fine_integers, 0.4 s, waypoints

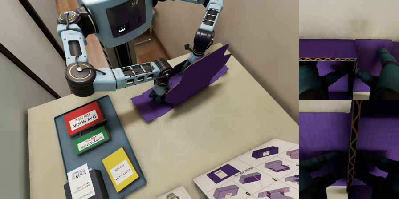R 431 -40 1, 7 0 -100, 5 100 0, 33, tips 19 -25 110, 19 25 110, -19 7 114, -19 -7 114. L 403 204 16, 0 1 -100, 5 100 1, 112, tips 18 66 132, 19 -66 132, -19 -6 121, -19 8 121. Base. Camera 716 -313 706, -40 26 -88, 60 80 -3
43117,-4014,60,745,30712,-4,3290,1857,-2452,10993,1857,2458,10971,-1857,690,11365,-1857,-707,11419,40347,20399,1630,803,31368,135,11170,1849,6606,13170,1857,-6590,13179,-1857,-637,12072,-1857,751,12140,0,0,0

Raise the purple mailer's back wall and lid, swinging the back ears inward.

43264,-3968,-487,731,30163,-32,2010,1856,-1844,10936,1857,1776,10905,-1857,190,10865,-1857,-218,10970,40270,20467,1344,832,31336,307,11170,1853,6494,13215,1857,-6806,12908,-1857,396,11520,-1857,-307,11535,4,2,-1
